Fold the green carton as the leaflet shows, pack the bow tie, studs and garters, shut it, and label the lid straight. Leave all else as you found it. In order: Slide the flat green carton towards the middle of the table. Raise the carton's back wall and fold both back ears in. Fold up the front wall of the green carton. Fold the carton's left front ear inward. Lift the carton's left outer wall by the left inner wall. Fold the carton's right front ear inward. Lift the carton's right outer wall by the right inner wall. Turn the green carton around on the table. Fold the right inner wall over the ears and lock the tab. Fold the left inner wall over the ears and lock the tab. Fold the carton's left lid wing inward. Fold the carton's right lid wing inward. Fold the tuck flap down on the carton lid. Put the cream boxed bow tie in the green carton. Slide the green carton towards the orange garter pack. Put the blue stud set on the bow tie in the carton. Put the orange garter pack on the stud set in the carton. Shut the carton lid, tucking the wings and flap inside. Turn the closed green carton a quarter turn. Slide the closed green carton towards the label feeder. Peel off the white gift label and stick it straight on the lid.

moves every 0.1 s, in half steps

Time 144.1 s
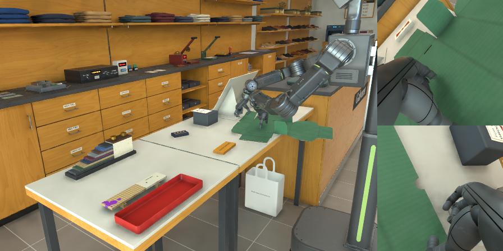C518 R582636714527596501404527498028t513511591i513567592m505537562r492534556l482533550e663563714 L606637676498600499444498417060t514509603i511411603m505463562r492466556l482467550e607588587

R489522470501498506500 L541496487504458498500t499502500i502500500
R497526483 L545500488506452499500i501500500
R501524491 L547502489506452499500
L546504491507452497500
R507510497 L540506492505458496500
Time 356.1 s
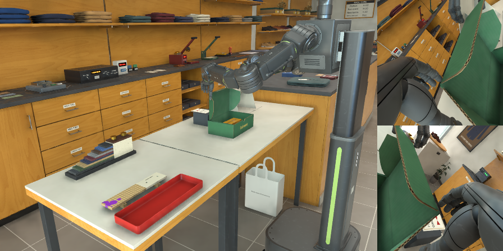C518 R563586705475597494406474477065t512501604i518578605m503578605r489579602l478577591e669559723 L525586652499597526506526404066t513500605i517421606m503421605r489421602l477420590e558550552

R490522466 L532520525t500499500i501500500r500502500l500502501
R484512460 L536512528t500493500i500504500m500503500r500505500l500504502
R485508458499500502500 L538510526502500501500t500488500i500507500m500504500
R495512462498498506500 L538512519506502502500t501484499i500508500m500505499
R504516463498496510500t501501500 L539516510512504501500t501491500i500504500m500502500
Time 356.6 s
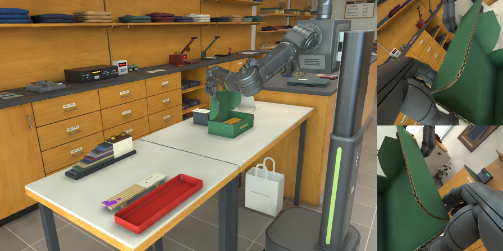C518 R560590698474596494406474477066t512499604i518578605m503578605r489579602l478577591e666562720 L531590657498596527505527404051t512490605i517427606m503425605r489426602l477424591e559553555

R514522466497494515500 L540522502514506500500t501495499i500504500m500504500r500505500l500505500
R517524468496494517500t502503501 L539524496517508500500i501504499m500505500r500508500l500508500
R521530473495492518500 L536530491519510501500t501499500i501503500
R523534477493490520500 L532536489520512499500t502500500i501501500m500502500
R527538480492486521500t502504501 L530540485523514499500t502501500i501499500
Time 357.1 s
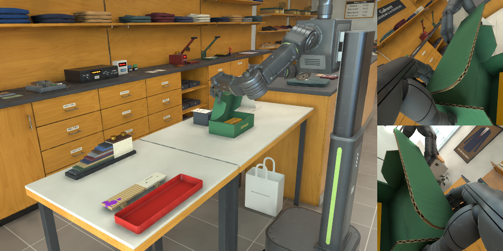C518 R563594691465593490411463473067t512498604i518578605m503578605r489579602l478577591e671567717 L538594657500593537500537407047t511489605i517429606m503431605r490433602l477432591e563555551

R529540479491482523500t502505501 L530542482524516497500
R531542480490478525500 L529542479526520498500t502500500
R531544480489474526500 L528544478527524497500i500501500
R529546486488472524500t502504500 L526546477527528497500t502499500i500501500m500499500
R526546491489470522500 L523546477527534497500
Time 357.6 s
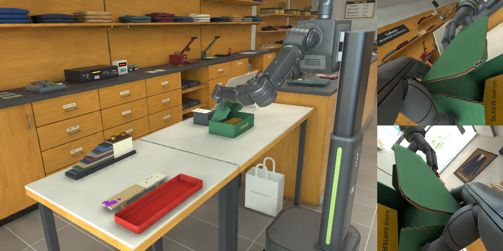C518 R568603687453585477423448463065t513500605i518578605m503578605r489579602l478578591e678566720 L543602653508585551489552415051t512492604i517427605m503430605r490434602l477432591e572564549

R526546491488466521500t501504500 L521548481525536496500t501499500
R522542489488464521500 L520546482522538496500e515536545
R517528490490474518500t499502500 L515534489517528497500
Lt500499500
R505506496497494505500t498502500
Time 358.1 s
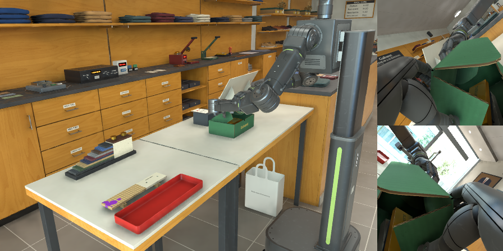C518 R572610685449578463437437454064t514501604i518578605m503578605r489579602l477578591e679574711 L547610650521577560474563427053t513493604i517426605m503430605r490434602l477432591e576570556

Rt498502500
L503500500
R501498498t498502500
R503494507501498498500t499501500i500495500m500495500r500495500l499497501 L501500498
R503486520502498497500t500511501m500498500r500493500l500496501 L502500497
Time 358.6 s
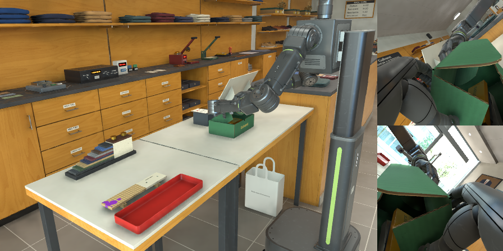C518 R572610685450577462438437453064t513501604i518577605m503577605r489578602l477577591e678574711 L547610650522577560473564428053t512493604i517426605m503430605r490434602l477432591e576571556

R507478532507500493500t501524499i500488501m500494500e500472534
R509470536510502490500t502537494i500484500m500493499e503462544 L502500497
R514462529513508482500t502533493l499502499e511444561
R521454512518518471500t499489500i500506500m500501500r500501500l499504499e511416581 L504500498500500500500
R528448495523526464500t498477501i500512500e508398589
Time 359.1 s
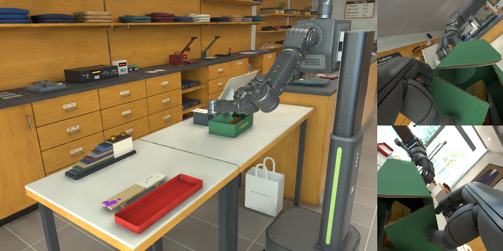C518 R574604691459586471429449452036t513519604i518566606m503570605r489572602l478573592e680566720 L547610650522577560473564428054t513494604i517425605m503430605r490434602l477432591e576570555

R531446480521534463500t498472500e509418567
R532450471517536465500t500488499i500504499r500501500e508462530
R526454462514544466500t500499500
R521462456516550467500t500505501
R503470443513552475500
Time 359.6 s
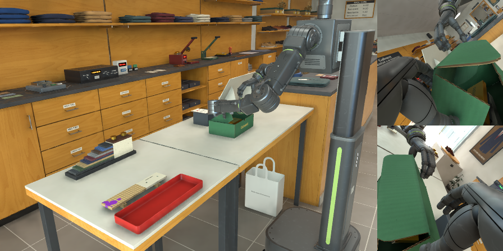C518 R580596684477597491409475468057t512504605i518573605m503573605r489574602l477575592e681559726 L547610650522577560473564428054t512494604i517425605m503430605r490434602l477432591e576570555

R486482434508548486500
R468490421502544497500
R459498412500540503500
R456500410501536506500
R459504412500534507500
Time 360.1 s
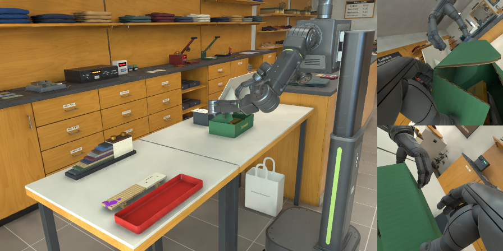C518 R574595669478598499403478495055t512505605i518573605m503573605r489574602l477575592e670571712 L547610650522577560473564428054t512494604i517425605m503430605r490434602l477432591e576570555

R469518432499526504500
R482530456499516504500
R492530480
hold
R501508498
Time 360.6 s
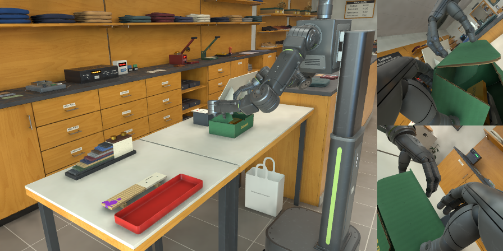C518 R570600662476597501403476504055t512505605i518573605m503573605r489574602l477575592e665577701 L547610649522577560473564428054t512494604i517425605m503430605r490434602l477432591e576570555

hold
hold
hold
L487488494500498500500
L471478489498498503500
L448478505492506514500
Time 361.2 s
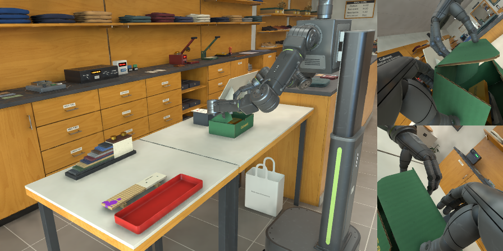C518 R570600662476597501403476504055t512505605i518573605m503573605r489574602l477575592e666578701 L545609649521577560474563427053t513493604i517427605m503430605r490434602l477432591e575570555

L433484529484516526500t500505500i501496500m500492500r500488500l500495500
L429496555480522535500t500505500i500496500m500494500r500490500l500491500
L434504569479522537500t500507500i500495500m500494500r500489499l500490499
L458506556485516528500t500504500
L480504532i500498500m500498500r500498500l501497499
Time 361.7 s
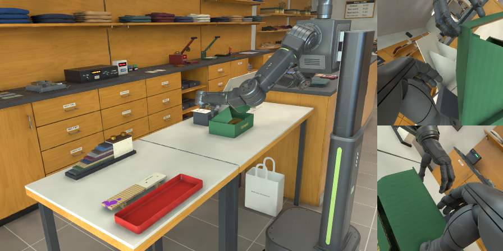C518 R570600662476597501403476504055t512505605i518574605m503573605r489574602l477575592e666578701 L532609657512586549454548426063t513499604i517423605m503423605r489422602l476422591e565566569

Ri500499501
hold
L503498500499500502500
hold
hold
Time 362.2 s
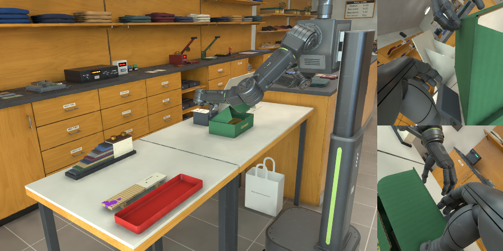C518 R570600662476597501403476504055t512505605i517574606m503573605r489574602l477575592e666578701 L531609659510588547451546426066t512500604i517422605m503422605r489422602l477421590e564566571

Ri500498500 L499508519498502506500
L496516534496502509500
R503500502 L493522544496502512500
Ri501498499 L494524547495502514500
L496532558494502515500
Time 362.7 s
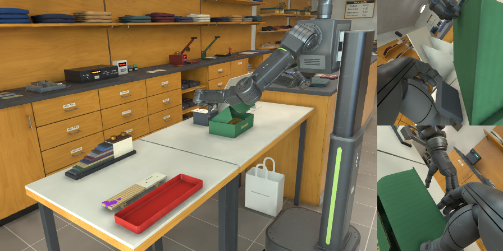C518 R570600662476597501403476504055t512505605i517574606m503573605r489574602l477575592e666578701 L529612664506589545448541425066t512500604i517422605m503422605r489422602l477421590e563566577

L498544569493504520500
R504498501i500498500 L502554570495502518500
L509562560495502514500
L517564541
R503500500500500503500 L522562525
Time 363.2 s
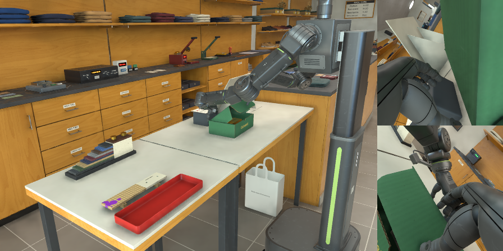C518 R570600662476597501403476504055t512505605i518573605m503573605r489574602l477575592e666577701 L529623676498591542443534425066t512500604i517422605m503422605r489422602l477421590e564567592

R502506504500498514500 L523544509
R501514508500496527500i500498501 L524524497
R498520513501496530500 L519508494
R495522514501496523500
R488522514500498510500
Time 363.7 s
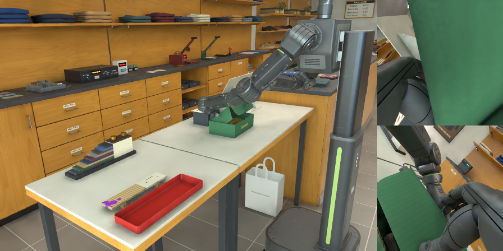C518 R569602663463593501407463502055t513505605i518572606m503573605r489574602l477575592e672579701 L533629677498591542443533425066t512500604i517422605m503422605r489422602l477421590e566569594

R482520515501498498500t500503500m500499500r500496500l500496500
R480518515500500490500t500507500i499497500m500498500r500494500l500494500
R481516513499500487500
R490520508499500494500m500498500
R499522502501500506500t499506500i500496500m500498500r500498500l500498500
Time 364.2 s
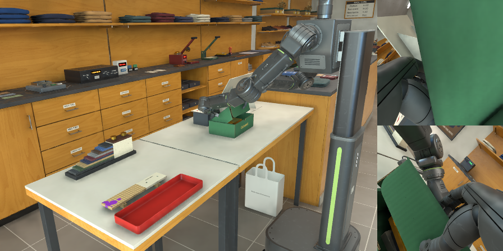C518 R566605666467594500406467502051t514507605i517571606m503571605r489568602l477569592e668578702 L533629677498591542443533425066t512500604i517422605m503422605r489422602l477421590e566569594

R508528499500500514500t499506500m500498500r500498500 Lt501499500
R512530496502500518500t499505500i501497500
R513532495501500520500t499503500i501499500
R513532495501500520500t499501500i500499500 Lt502500501
R515532493501500520500m500501500
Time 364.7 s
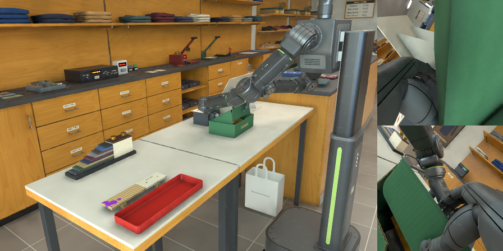C518 R567610666458591501409458502050t513508605i518571606m503569605r489566602l477568592e675581698 L533629677498591542443533425065t512499604i517422605m503422605r489422602l477421590e566569594

R517530493502500518500t499500500i499500500
R515522493500500514500
Lt501499500
Ri500499500
Rt499500500
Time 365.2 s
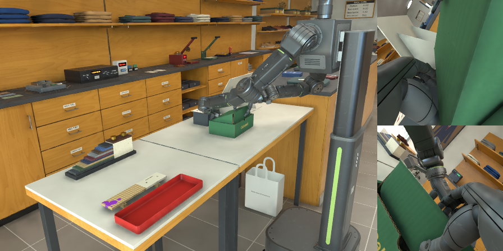C518 R569614664450586500414450502052t513506605i517573606m503570605r489566602l477568592e680584693 L533629677498591542443533425065t513500605i517422605m503422605r489422602l477421590e566569594

hold
hold
hold
Lt501500499
R503498502501500496500i500499500
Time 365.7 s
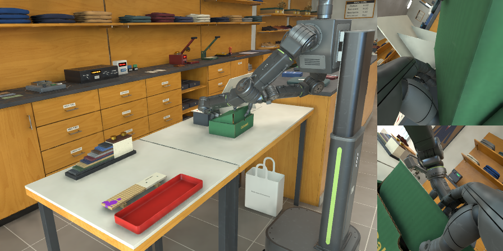C518 R569614664449586500414449502053t513506605i517573605m503570605r489566602l477568592e681584693 L533629677498591541443533425065t513499605i517422605m503422605r489422602l477421590e566569594

R507498505502500487500t500501500i500499500
R509496509501498478500t500499500i500501500m500501500r500501500l500501500e475478543
R512496511500498473500t499498500i500502500m500502500r500502500l500502500e468472549
R515496510499498470500t498497500i500502500m500502500r500503500l500503500
R516496512500498468500t498497500i500502500m500502500r500504500l500503500 Lt500500501
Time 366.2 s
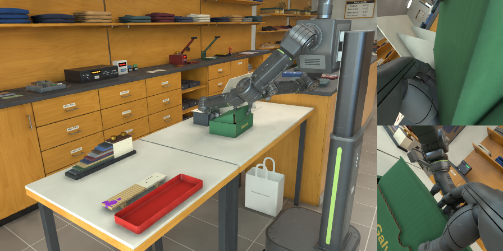C518 R571614666463593500407463501061t514503605i518577605m503574605r489568602l477570592e677581699 L533629677498591541443533425065t513499604i517422605m503422605r489422602l477421590e566569594

R517502507500500468500t499497500i500502500m500503500r500504500l500504500
R517510500500500468500t500499500l500502500 Lt500500501
R516522494501500471500l500502500 L498486496
R515532493500500476500i499499501 L489464495
R512536494499500480500i499498501m500497500 L482442490500498500500
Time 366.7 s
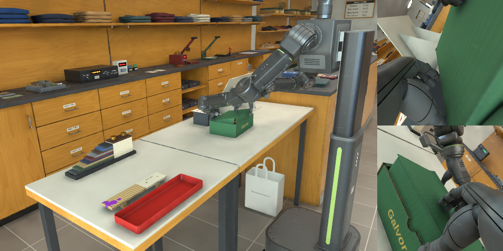C518 R574617666481598500402481501067t513501605i517581605m503579605r489572602l477574592e671578703 L532626677498591542443533425065t513499605i517422605m503422605r489422602l477421590e566569593

R509532494499500487500m500496500 L480430483498496499500t499500500
R507526497i500497500m500495500 L491434467493490495500e479484436
R505522496m500495500 L511444442486480492500e486486405
R504518498500500497500i500499500m500495500 L532454423480472486500e495484379
Rm500495500 L547460409477466484500
